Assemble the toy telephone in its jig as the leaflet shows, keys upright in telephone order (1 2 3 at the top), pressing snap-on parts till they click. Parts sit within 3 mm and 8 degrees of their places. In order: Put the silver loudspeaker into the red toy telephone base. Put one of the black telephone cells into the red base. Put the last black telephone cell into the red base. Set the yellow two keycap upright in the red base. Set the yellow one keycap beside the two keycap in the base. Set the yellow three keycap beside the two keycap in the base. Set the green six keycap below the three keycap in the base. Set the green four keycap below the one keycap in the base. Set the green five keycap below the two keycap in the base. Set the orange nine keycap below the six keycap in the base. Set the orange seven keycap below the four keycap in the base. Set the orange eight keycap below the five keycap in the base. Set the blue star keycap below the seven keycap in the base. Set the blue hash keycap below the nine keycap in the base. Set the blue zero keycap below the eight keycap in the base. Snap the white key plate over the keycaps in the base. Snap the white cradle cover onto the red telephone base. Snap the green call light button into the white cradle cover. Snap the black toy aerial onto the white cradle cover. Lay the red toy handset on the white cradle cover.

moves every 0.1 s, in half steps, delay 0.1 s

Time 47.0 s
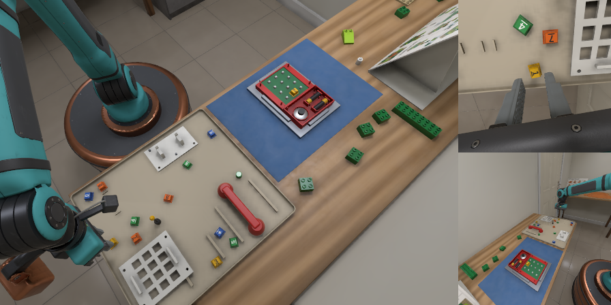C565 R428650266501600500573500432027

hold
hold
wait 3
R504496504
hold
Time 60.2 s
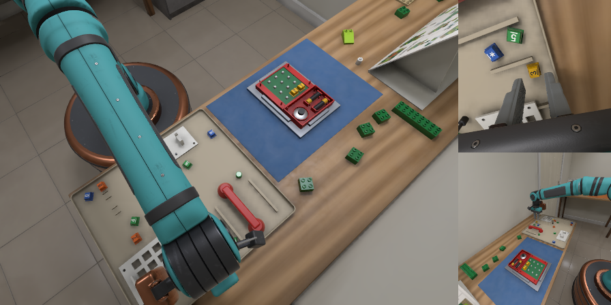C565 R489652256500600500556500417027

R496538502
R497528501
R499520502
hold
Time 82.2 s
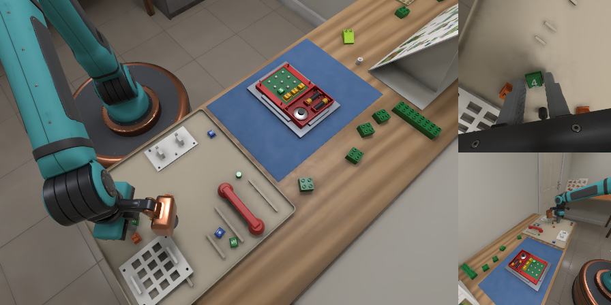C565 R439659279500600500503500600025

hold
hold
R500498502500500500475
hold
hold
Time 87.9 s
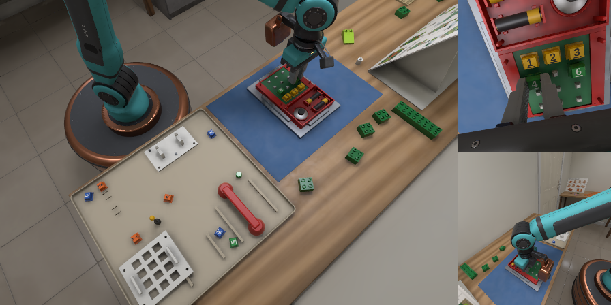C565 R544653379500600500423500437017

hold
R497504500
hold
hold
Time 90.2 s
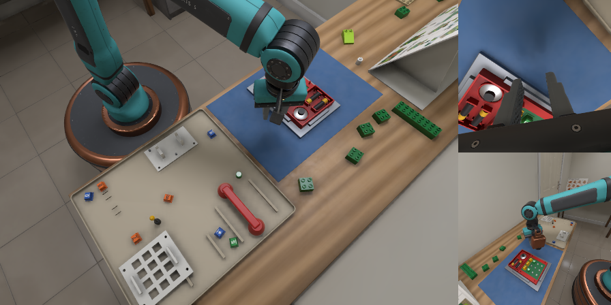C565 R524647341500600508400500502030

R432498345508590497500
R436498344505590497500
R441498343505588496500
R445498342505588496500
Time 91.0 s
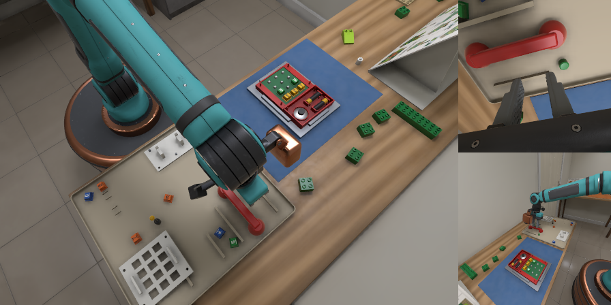C565 R506646293514599510443500582030

R462508364501562494500
R466516387500552496500
R476522419499538496500
R486524448499526498500
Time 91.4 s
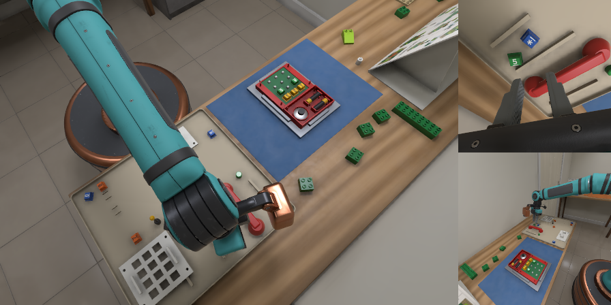C565 R499648272519598506473499596030

R494520472
hold
hold
hold
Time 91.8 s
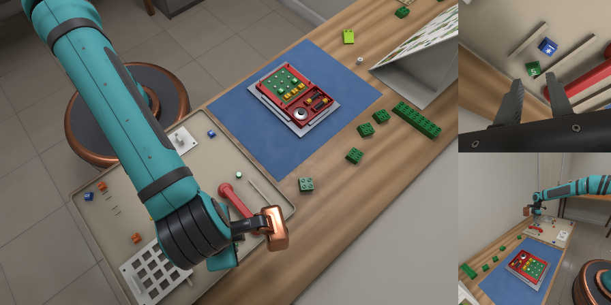C565 R498651266521598504481499598030

hold
hold
R499496504
R501496506
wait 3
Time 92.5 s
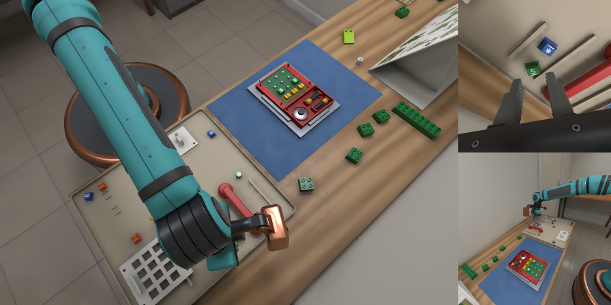C565 R498651267521598504481500598030

hold
R500500502499530504497
R500502500499558508500
R502504500499580510500
R502504500499588512500
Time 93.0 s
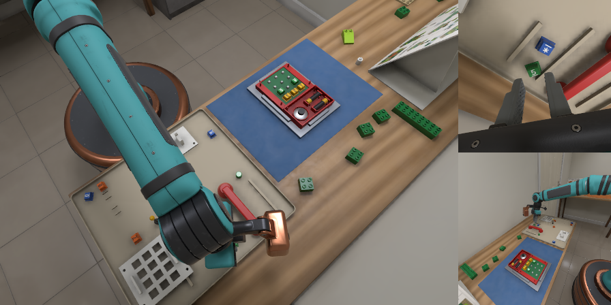C565 R498652267519598501498499600027

R502504500503592512500
R500506500504594511500
R500506500504594511500
R501504502505594511500
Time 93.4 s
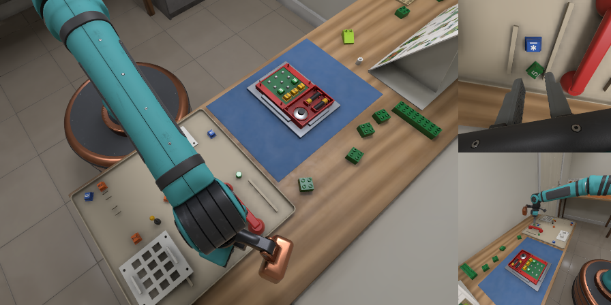C565 R499653266511599495545499589027

R502504503506592510500
R501504504509594508500
R501504504510594507500
R502504504511590506500
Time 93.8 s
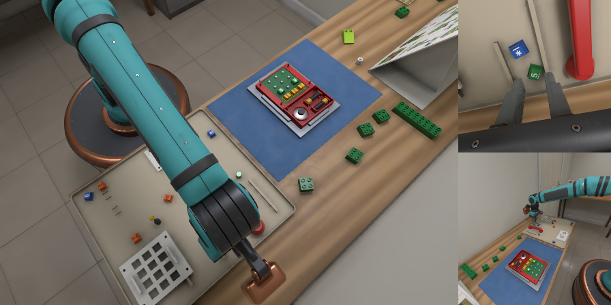C565 R499654266504600496583499556027

R502504504509574505500
R503506503506552502500
R501512504503530503500
R499518504
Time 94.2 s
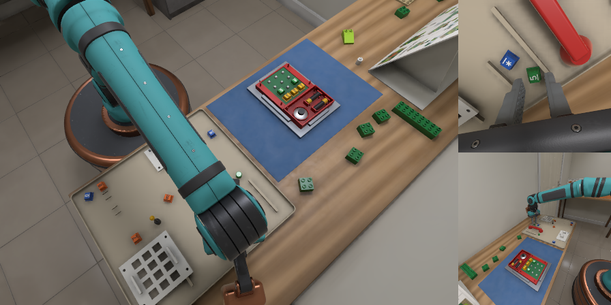C565 R499655267500600500598500521027

R499520504
R500516502
R500510502
hold
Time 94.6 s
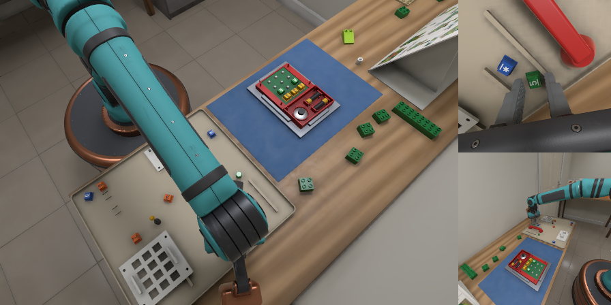C565 R499658267500600500599500517027

R500500502
hold
hold
R500496502500500500473
hold
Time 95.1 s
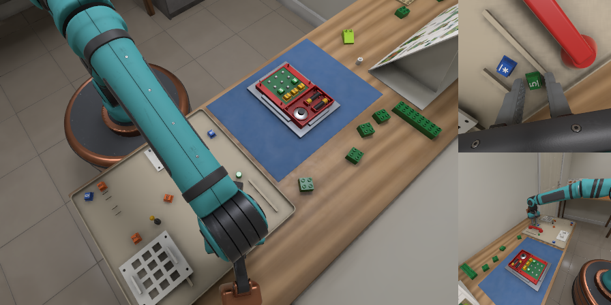C565 R499659267500600500599500517027

hold
hold
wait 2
R500482502
R500454502
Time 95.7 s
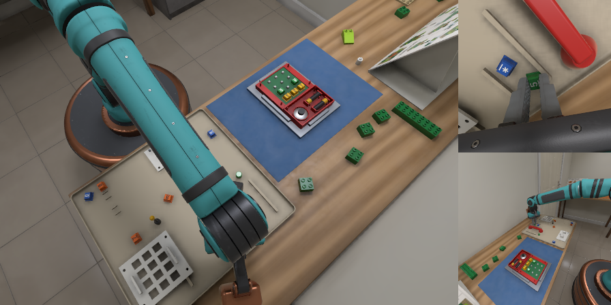C565 R499659267499600500599500517014

R506428521498490500500
R519414556498470498500
R534424595500448500500
R547446631500432500500
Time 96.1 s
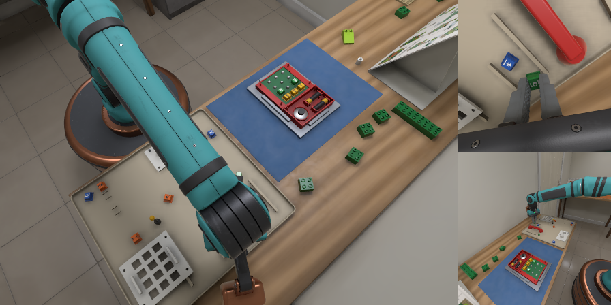C565 R500651269500600500598500521014

R555470652500422500500
R559486664500414500500
R558492667501410498500
R559496667503406499500
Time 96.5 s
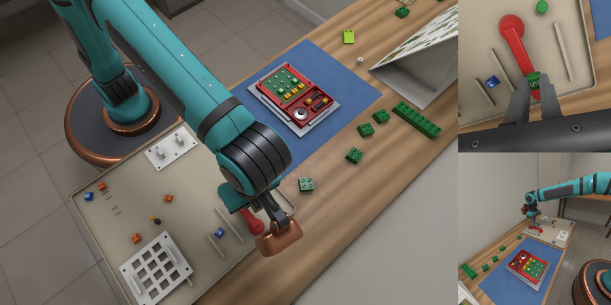C565 R508644290500600499582501557014

R559496668503404500500
R559498668503402500500
R560498669502402499500
R560498669502402499500
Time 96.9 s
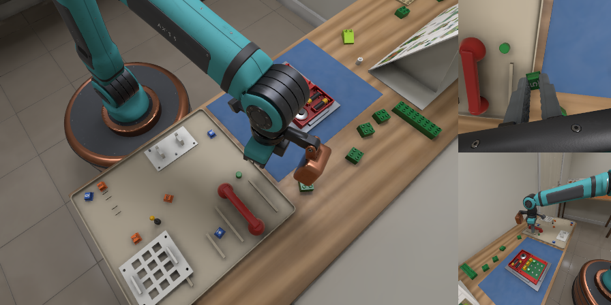C565 R517644315499600499544501590014

R560498668502402499500
R559498668502404500500
R558500667502408500500
R556500664502414500500
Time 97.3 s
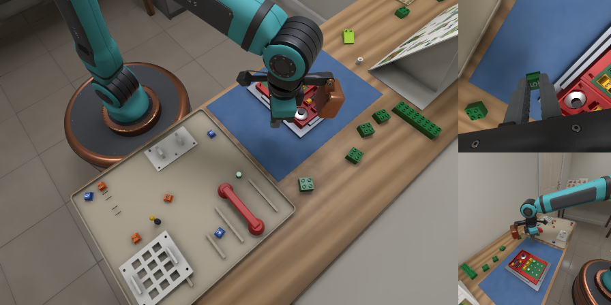C565 R527644341500600499493501600014

R553504651502422498500
R549508634503434499500
R538514607503448499500
R526522576503464499500
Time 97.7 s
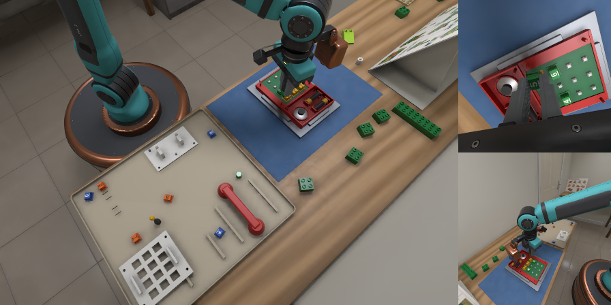C565 R535645365500600499451501587014

R515522546503476499500
R508516523
hold
hold
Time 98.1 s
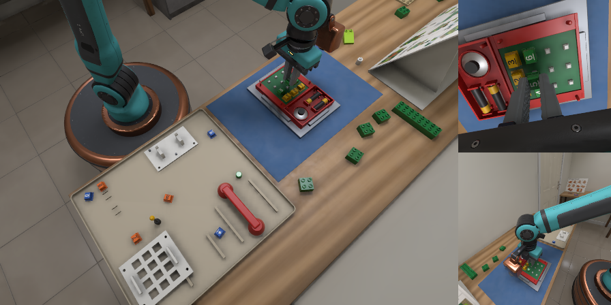C565 R539648375500600500437500578014

hold
R497496500
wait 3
R495496496
hold
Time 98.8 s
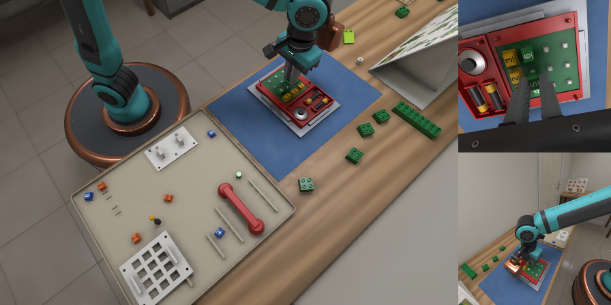C565 R539648375500600500437500578014

hold
hold
R497498500
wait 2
R497504500
R497512497
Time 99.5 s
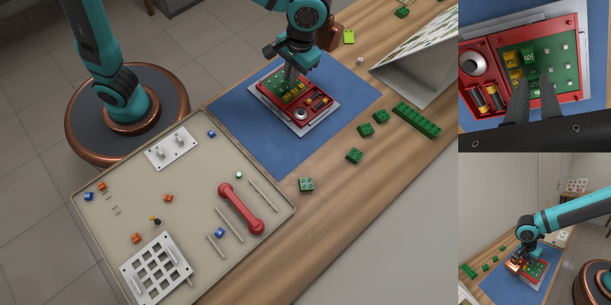C565 R539648375500600500437500578014

R497516497
R497518497
R497514500
R497512500
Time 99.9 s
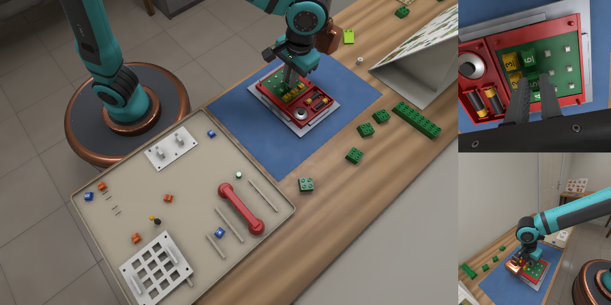C565 R539651375500600500437500578014

R497510500
hold
R497504500
hold
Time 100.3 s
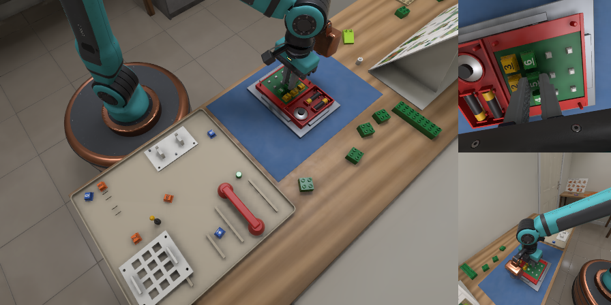C565 R539653375500600500437500578014

hold
R497500500500500500510
R497500500500500500503
hold
hold
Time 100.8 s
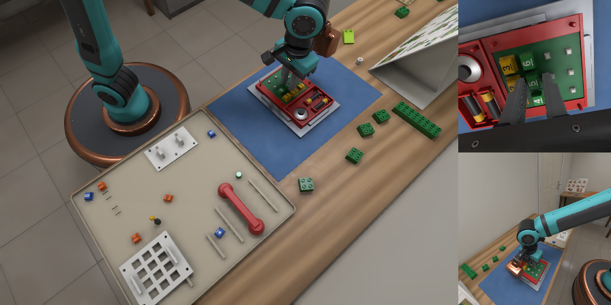C565 R539653375500600500437500577020

hold
hold
hold
hold
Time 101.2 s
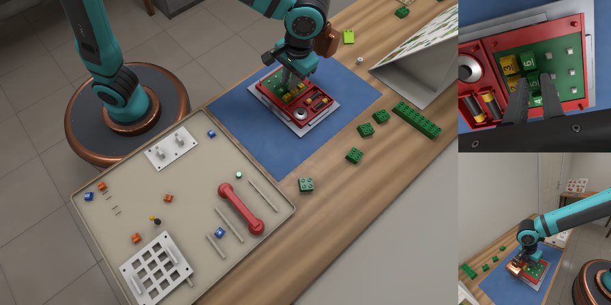C565 R539653375500600500437500578017

hold
hold
R497482500
R493470496500502500500
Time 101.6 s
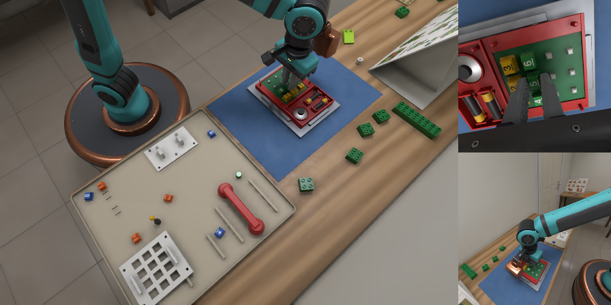C565 R539653375500600500437500578017

R464460481500510500500
R429464460500520500500
R392472437500532500500
R366482422500542500510
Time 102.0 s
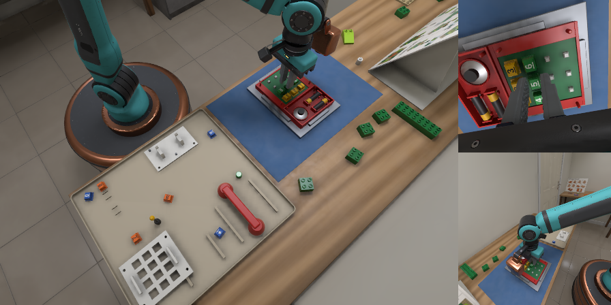C565 R535649373500600500440500580017

R353490414500548500500
R346496411500552500500
R344498410497554501500
R343498410497556501500
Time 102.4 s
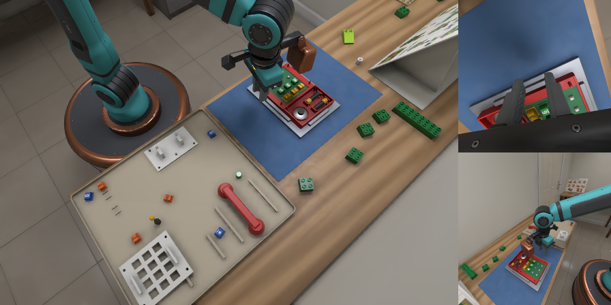C565 R514647360500600501460499592027

R343498409497558501500
R342498410499560502500
R342498410500562502500
R342498409500562502500
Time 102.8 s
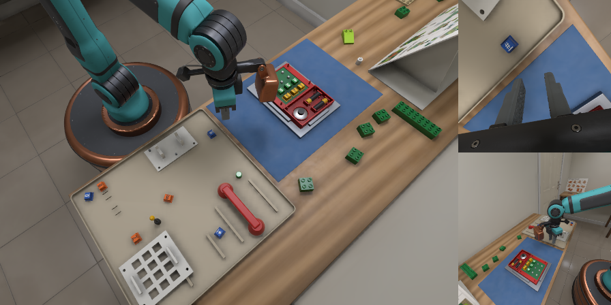C565 R491647346501600500490500599027

R342498411498562502500
R344498410498560502500
R343498410498560502500
R343498409499560502500
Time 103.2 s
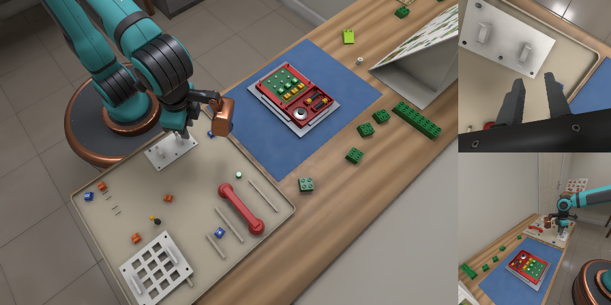C565 R467647332501600501523499597027

R343498409499558503500
R342498409497556503500
R345500410497554504500
R350502413497550502500
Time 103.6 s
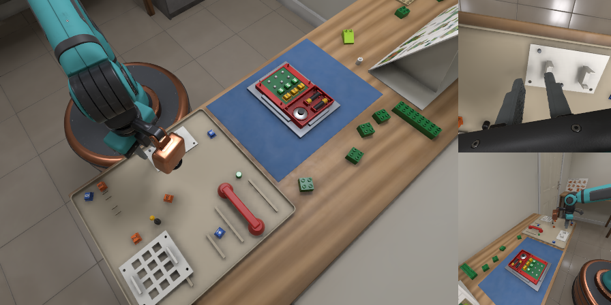C565 R443647318501600501552499586027

R364506422498544501500
R384512434498536501500
R411518451500526503500
R440522467500518503500
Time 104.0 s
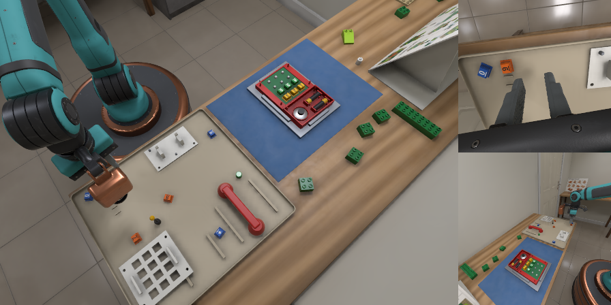C565 R421648306501600500571499570027

R465518482
hold
R493502499499502502500
hold
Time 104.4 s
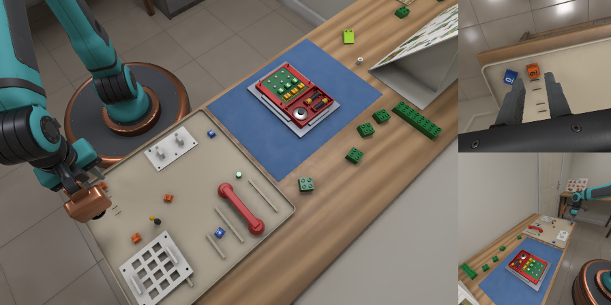C565 R414651301500600501577499564027

R499498502
hold
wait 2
R500498503
R502498504
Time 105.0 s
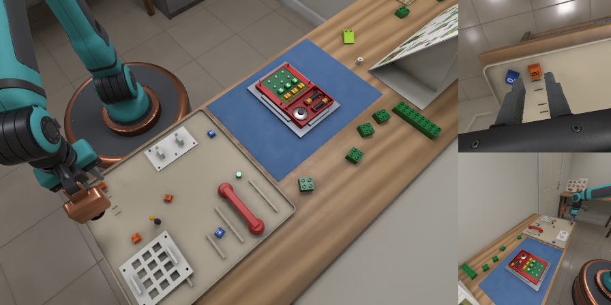C565 R414651301500600500577500564027

hold
hold
hold
hold
R500514500
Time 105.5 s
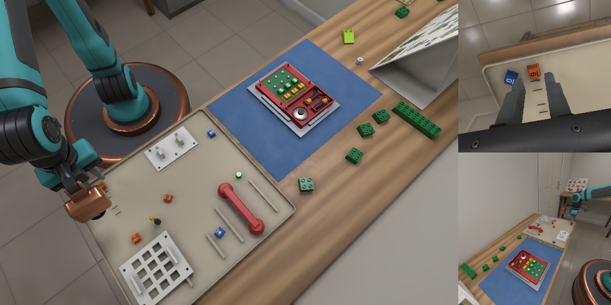C565 R414651301500600500577500564027

R500528500
R500538500
R499538502
R499530502
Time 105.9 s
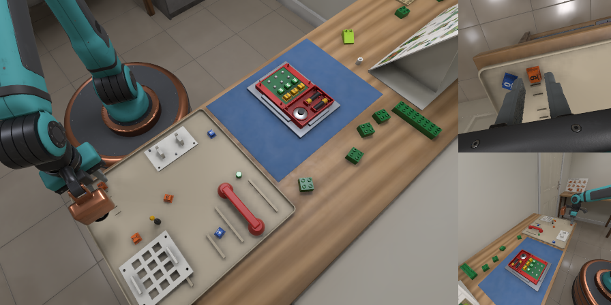C565 R414656301500600500577500564027

R499522502
hold
hold
hold
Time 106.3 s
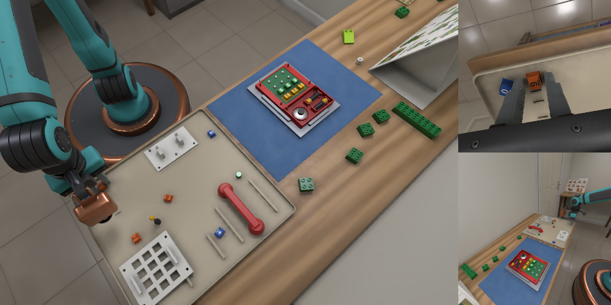C565 R414659301500600500577500564027

hold
R500498503498500499473
hold
hold
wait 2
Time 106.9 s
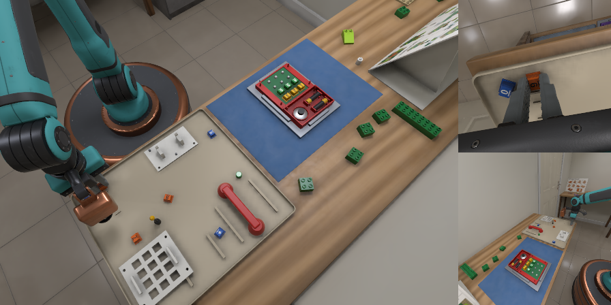C565 R414659301500600500577500564014

hold
R499494502
R499482502
R502464504
R518438515500490500500
R543420530500480500500
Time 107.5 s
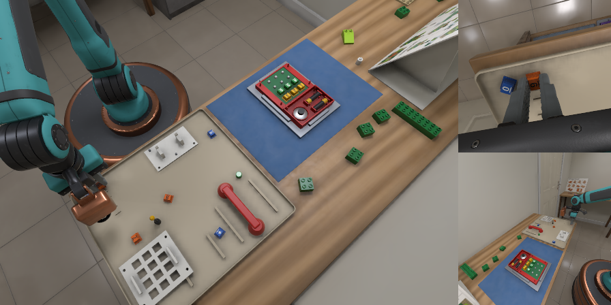C565 R414657301500600500577500564014

R578426553500466500500
R609444571500458500500
R631468586500452500500
R641484593500448500500
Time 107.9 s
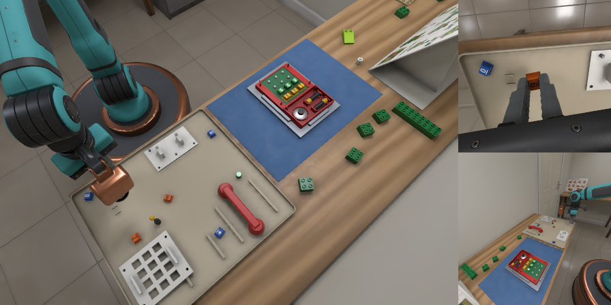C565 R426646308500600499565501576014

R645494597502446499500
R647498598502444499500
R648498599503442498500
R648498599502440499500
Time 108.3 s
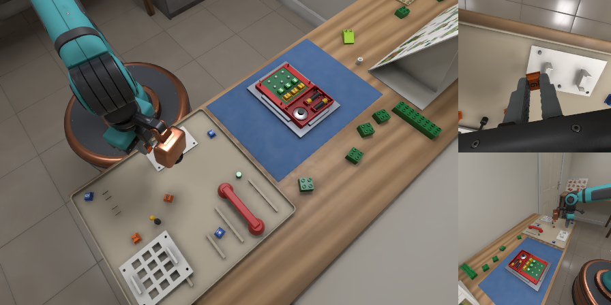C565 R448645323499600499540501592014

R648498599502438499500
R646500598501438498500
R648500597502438498500
R647500596502440498500
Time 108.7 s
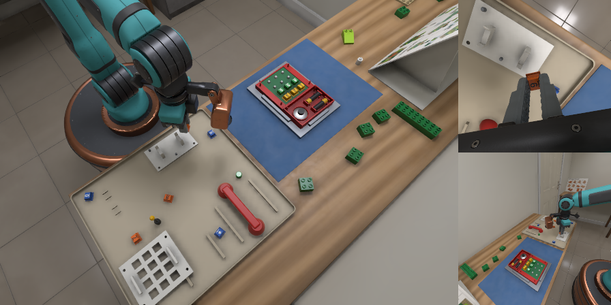C565 R471645337499600499509501600014

R648500598502440498500
R648500598502440498500
R648500598502442498500
R648500597502444498500
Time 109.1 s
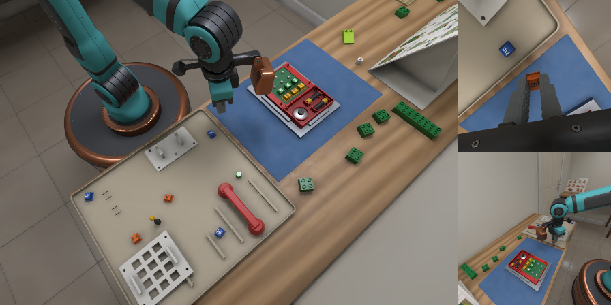C565 R494645352500600499477501597014

R646500595502446499500
R641502592503450499500
R625506582503456499500
R607512571503464499500
